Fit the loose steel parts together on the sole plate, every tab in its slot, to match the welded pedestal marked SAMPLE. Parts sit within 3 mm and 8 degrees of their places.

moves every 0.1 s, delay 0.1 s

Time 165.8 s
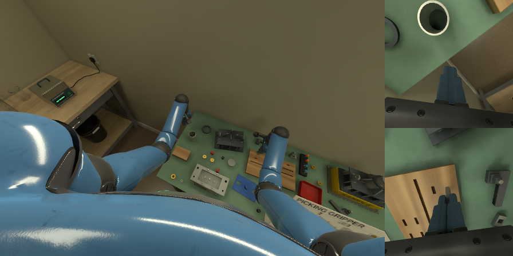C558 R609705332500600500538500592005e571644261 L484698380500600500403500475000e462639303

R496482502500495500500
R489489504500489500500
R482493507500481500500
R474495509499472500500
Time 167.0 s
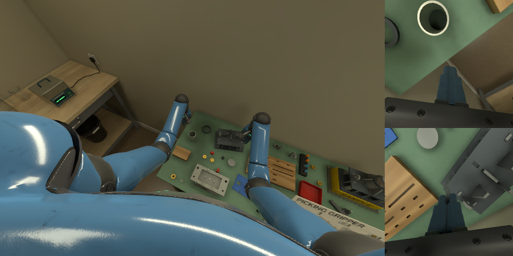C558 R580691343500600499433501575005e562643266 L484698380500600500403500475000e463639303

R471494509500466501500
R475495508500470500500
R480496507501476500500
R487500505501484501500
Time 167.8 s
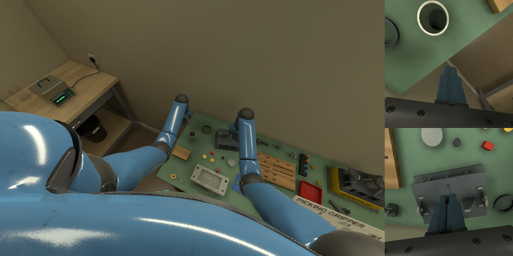C558 R563692348499600500401499515005e557642269 L484698380500600500403500475000e463639303

R500516499
R500507500
R500502500
hold
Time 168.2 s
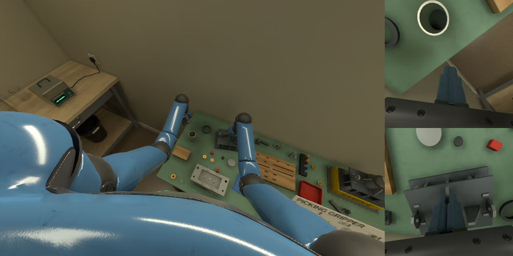C558 R563700348499600500401499516005e557642269 L484698380500600500403500475000e463639303

hold
R500501500
R500504500
R500504500
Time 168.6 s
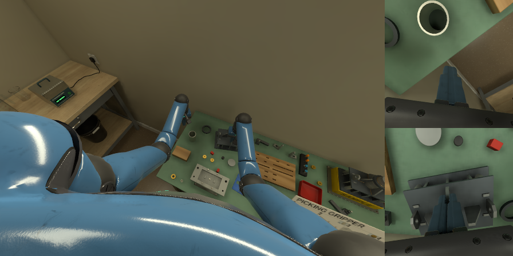C558 R563701348499600500401499516005e557642269 L484698380500600500403500475000e463639303

R500502500
R501500500
R502500500
R502500499
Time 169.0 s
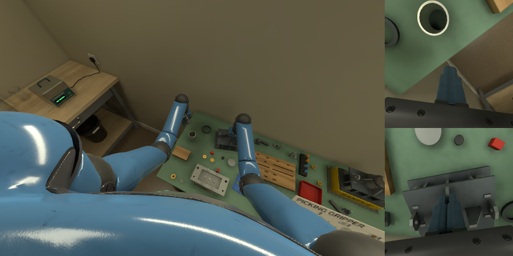C558 R564702348499600500401499516005e557642269 L484698380500600500403500475000e463639303

R502500499
R501501499500500499500
R501502499
R500504500
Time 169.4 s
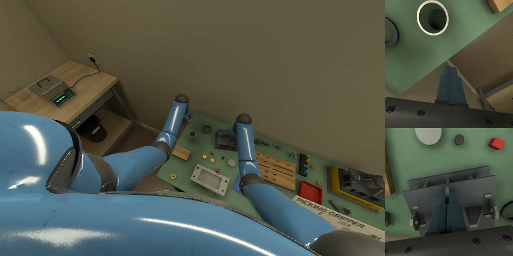C558 R564702348499600500401499516005e558642269 L484698380500600500403500475000e463639303

R500504500
hold
hold
R500501500500500500513
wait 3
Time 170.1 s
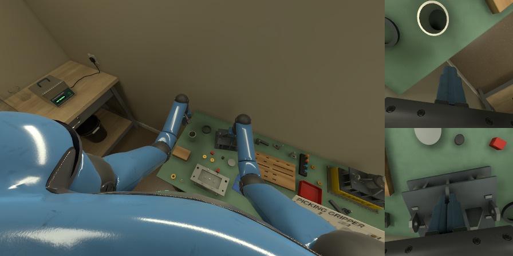C558 R564703349499600500401499516005e557642269 L484698380500600500403500475000e463639303

hold
hold
hold
hold
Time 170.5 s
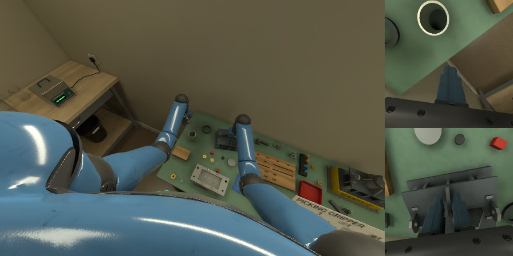C558 R564703348499600500401500516018e557642269 L484698380500600500403500475000e463639303

hold
R500491499 L505498492499500500540
R500483499 L512497483499500500540
R499479498 L521497475499500500540
R496480493500499500500 L527497472499500500540
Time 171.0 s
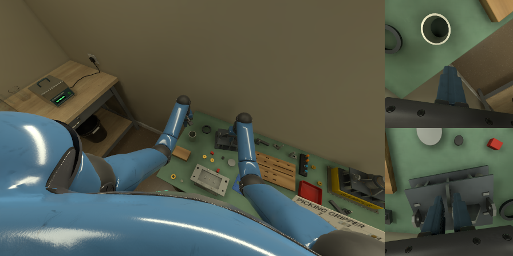C558 R564697348500600500401500516018e557642268 L489697373500600499403500475000e464641298

R489485482501498500500 L526498474500501500540
R482490472501496500500 L521501479501501500540
R476492463502494500500 L512505486501501500540
R472492458502493500500 L504507494500501499537
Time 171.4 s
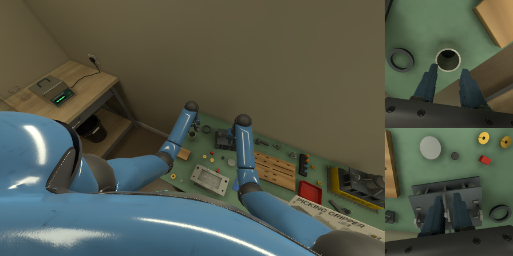C558 R558692339500600502401499511018e555646261 L498697365500600500403500476046e465643293

R470492455501491500500 L501505498
R470493456501490500500 L500502500500500500500
R471494457501490500500
R473494459500490500500
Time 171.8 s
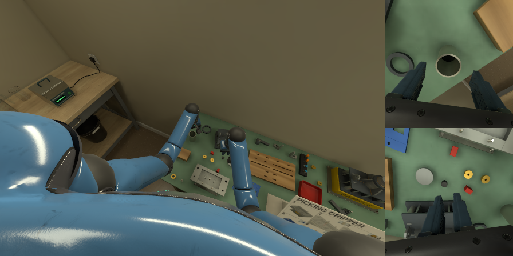C558 R543688318500600505400500496018e553651238 L499699364500600500403500476076e466644291

R478496464499491500500
R482498471499492500500
R487499479499494500500
R492499486499496500500
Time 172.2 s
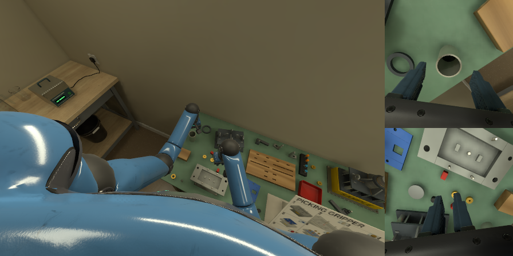C558 R536687306500600505401500485018e553652230 L499699364500600500403500476076e465644292

hold
R499500498
hold
R500500500
hold
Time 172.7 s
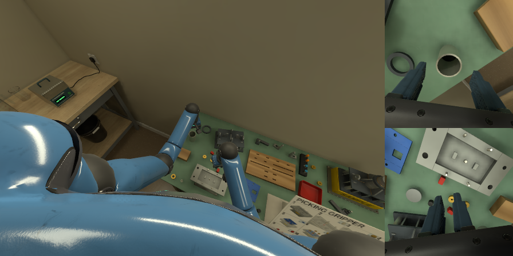C558 R534687303500600504402500482018e554652227 L499699364500600500403500476076e465644291

hold
R499500500
R499500501
hold
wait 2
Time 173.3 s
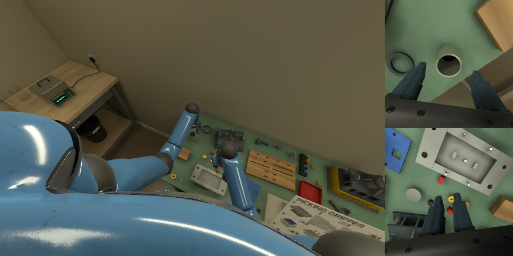C558 R534687303500600504402500482018e554652227 L499699364500600500403500476076e465644291

L500507499
L500515499
L500520499
L500522500
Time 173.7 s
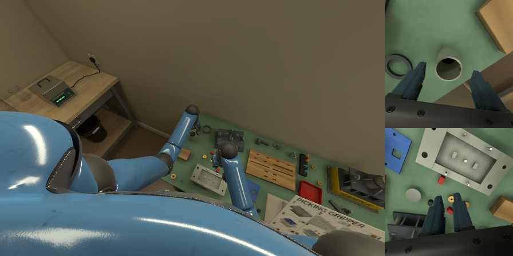C558 R534687303500600504402500482018e554652227 L499703364500600500403500476076e465644291

L500519500
L500513500
L500506500
hold
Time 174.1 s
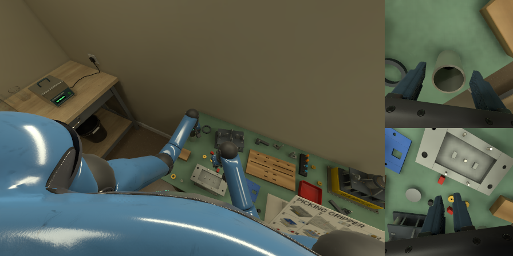C558 R534687303500600504402500482018e554652227 L499711364500600500403500476076e466644291

hold
L500499500500500500464
hold
L500500500
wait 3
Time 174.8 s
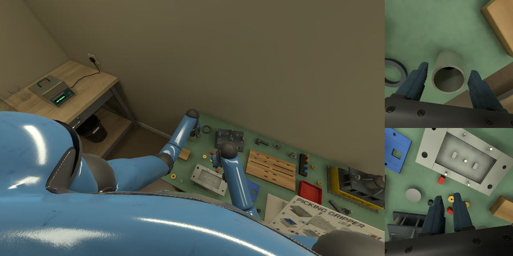C558 R534687303500600504402500482018e554652227 L499711364500600500403500476055e466644292

hold
hold
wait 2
L500491500
L500482500
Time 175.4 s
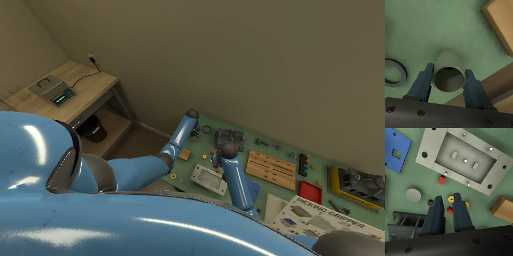C558 R534687303500600504402500482018e554652227 L499711364500600500403500476050e466644292

L500471500
L502462500
L510459503501501499500
L519461506502501499500
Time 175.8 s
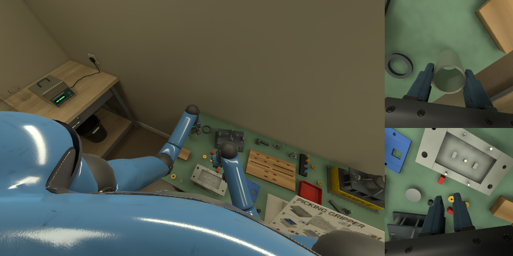C558 R534687303500600504402500482018e554652227 L499699364500600500403500476050e466644291

L528464509502501499500
L534466510502501499500
L531471509502501499500
L524477505
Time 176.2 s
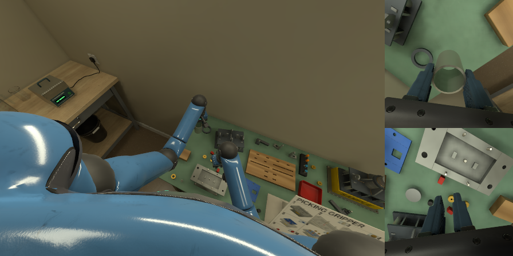C558 R534687303500600504402500482018e554652227 L510683368502600503402502478050e472640297

L517482502
L510487501
L504493500
hold
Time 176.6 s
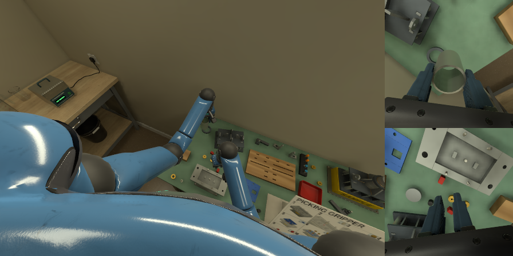C558 R534687303500600504402500482018e554652227 L518676369502600504402503478050e476636300

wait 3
L500499499
hold
L500499499
hold
hold
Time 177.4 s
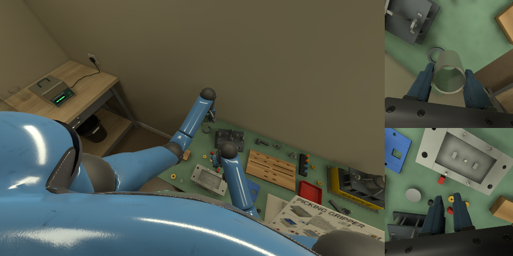C558 R534687303500600504402500482018e554652227 L518675369502600504402503478050e477636300

B501498495
B504492481
B508486463
B510481451
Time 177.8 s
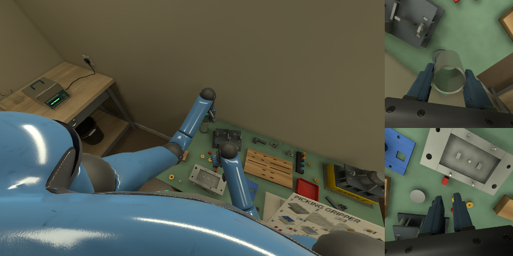C558 R535687303500600504402501482018e555652228 L519675369503600504402504478050e477636300

B510480449
B509483458
B506490474
hold
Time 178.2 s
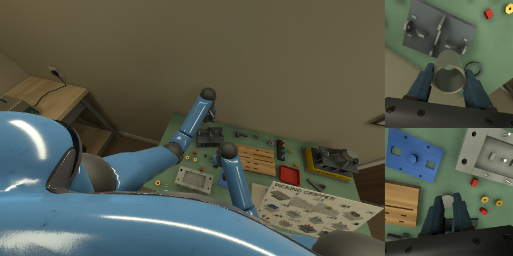C558 R533687303499600504402499482018e550652227 L517676369501600504402502478050e472636299

R492498498500500499500
hold
hold
hold
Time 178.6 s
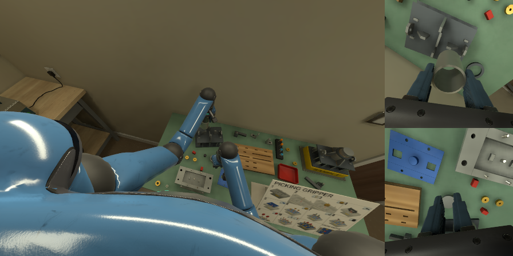C558 R535687303500600504402501482018e556652228 L519675369503600504402504478050e479636301

hold
hold
hold
hold
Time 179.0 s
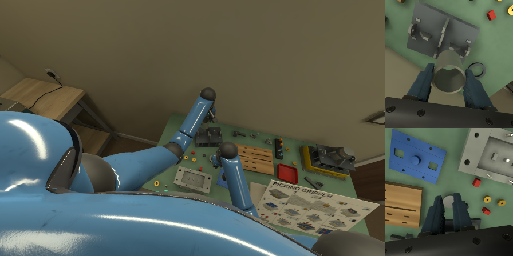C558 R534687303499600503402500482018e552652227 L518676369502600504402503478050e475636300

hold
L505500498499500500500
L514502497498500501500
L520503495498501502500
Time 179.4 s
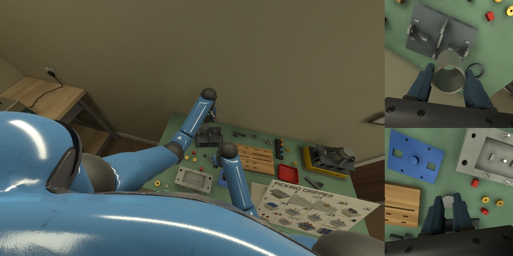C558 R534687303500600504402500482018e554652227 L522676368502600503402502478050e479635301

L521504493
L515505492499501501500
L506506493
L501507496499500500500
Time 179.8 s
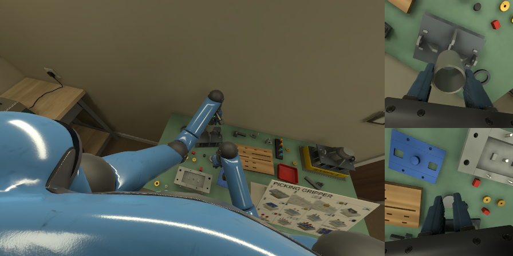C558 R534687303499600504402500482018e553652227 L527679366499600501402500480050e481634301

L499508498
L499505500
L500501500
hold
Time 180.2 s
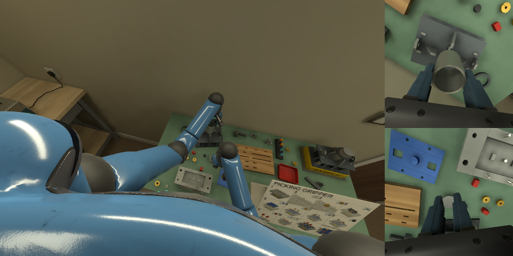C558 R534687303500600504402500482018e554652227 L527682365500600500402500479050e482634301

hold
hold
hold
L502502500500501500500
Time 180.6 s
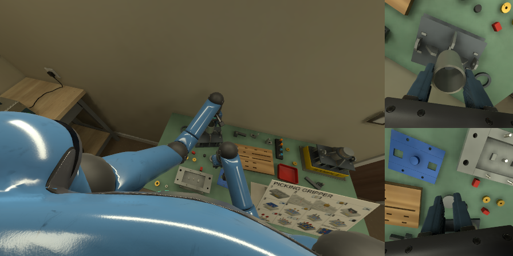C558 R534687303499600504402500482018e554652227 L527681365500600500402500479050e481634301

L504506500
L503507499
L501506499
hold
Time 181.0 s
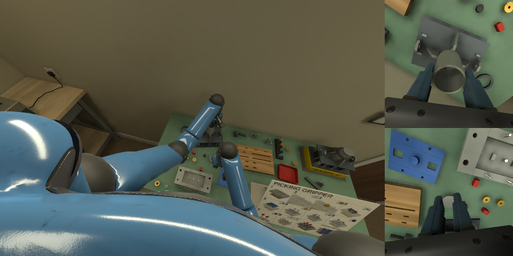C558 R534687303499600504402500482018e554652227 L528684365499600500402499480050e482634301

L499500500
hold
hold
L500506499
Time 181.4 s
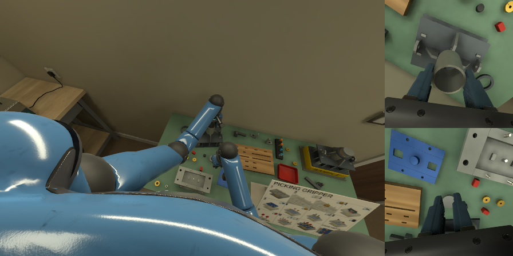C558 R534687303500600504402500482018e554652227 L528685365500600500402500480050e482634301

L500513499
L500517499
L500518500
L500515500
